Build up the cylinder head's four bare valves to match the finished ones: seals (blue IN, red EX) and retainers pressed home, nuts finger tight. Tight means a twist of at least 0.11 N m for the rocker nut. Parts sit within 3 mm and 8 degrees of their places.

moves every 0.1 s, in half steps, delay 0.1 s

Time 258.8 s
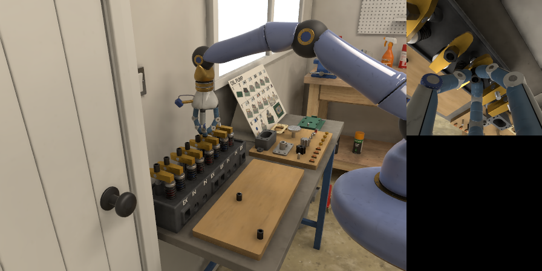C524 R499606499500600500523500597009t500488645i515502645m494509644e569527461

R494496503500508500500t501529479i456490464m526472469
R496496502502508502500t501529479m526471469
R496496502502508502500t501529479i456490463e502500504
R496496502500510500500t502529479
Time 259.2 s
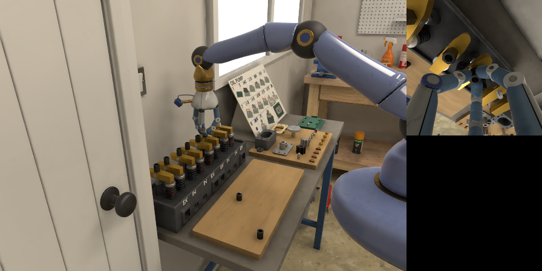C524 R499606499500600500529500596009t500488645i515503645m493508644e569527461

R496496502500510500500t502529479i456490463m526471468
R496496502500510500500t502529479i455491463m526470468
R496496502500508502500t502529479
R496498504500508502500t502529479
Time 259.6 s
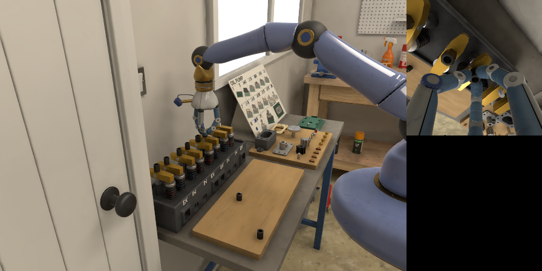C524 R499606499500600500534500594009t500488645i515503645m493508644e569527461

R496496504502508500500t502529479i455491463m526469468
R496496502502506500500t502530479m525469468
Rt502530479i455492463
Rt502529479i455492462m525468467
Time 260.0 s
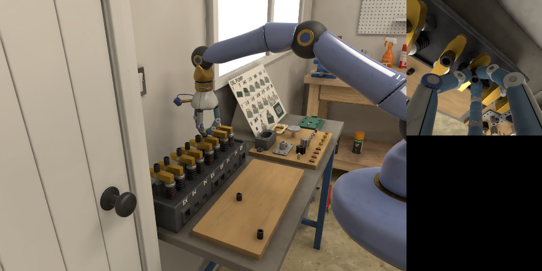C524 R499606499500600500538500592009t500488645i514503645m493508644e568527461

R496498504500502500500t502529479
Rt502529479i455492462
Rt503530479i455493462
Rt502523485i461491470m523474474
